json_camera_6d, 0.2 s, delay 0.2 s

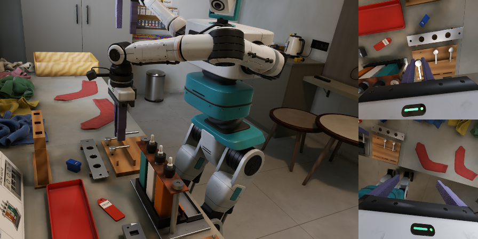R -217 -370 1213, -10 91 40, -54 -39 75, 128. L -189 48 953, -10 91 40, -43 -40 81, 22. Base. Camera 1362, 10 -91 -40
{"right": {"position": [-0.217, -0.370, 1.213], "rotation": [-0.836, 0.137, -0.532, -0.539, -0.389, 0.747], "gripper": 0.128}, "left": {"position": [-0.189, 0.048, 0.953], "rotation": [-0.898, 0.088, -0.431, -0.428, -0.401, 0.810], "gripper": 0.022}, "base": [0.000, 0.000, 0.000]}

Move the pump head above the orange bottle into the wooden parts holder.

{"right": {"position": [-0.217, -0.371, 1.213], "rotation": [-0.835, 0.137, -0.532, -0.540, -0.388, 0.747], "gripper": 0.128}, "left": {"position": [-0.204, 0.113, 0.993], "rotation": [-0.897, 0.081, -0.434, -0.427, -0.404, 0.809], "gripper": 0.000}, "base": [0.000, 0.000, 0.000]}
